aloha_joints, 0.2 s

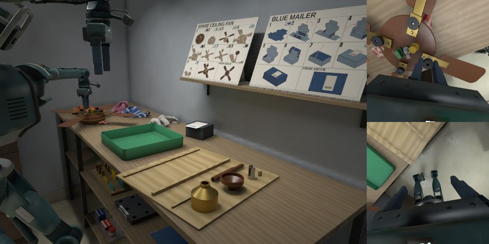R joints 150 20 -120 83 -36 96 -130, 405 -99 423, 0 0 -100, 0 -100 0, 110. L joints 82 111 -88 54 96 -87 115, 110 787 125, 1 0 -100, -14 -99 0, 24. Torso joints 357. Base. Camera 564 -901 477, 9 96 -26, 100 -10 1
[1.425, 1.933, -1.531, 0.949, 1.675, -1.520, 2.014, 0.22, 2.624, 0.353, -2.102, 1.457, -0.621, 1.671, -2.264, 1.00, 0.357, 0.000, 0.000, 0.000]

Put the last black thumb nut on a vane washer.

[1.430, 1.965, -1.553, 0.989, 1.683, -1.505, 2.038, 0.00, 2.625, 0.354, -2.102, 1.458, -0.621, 1.671, -2.264, 1.00, 0.357, 0.000, 0.000, 0.000]
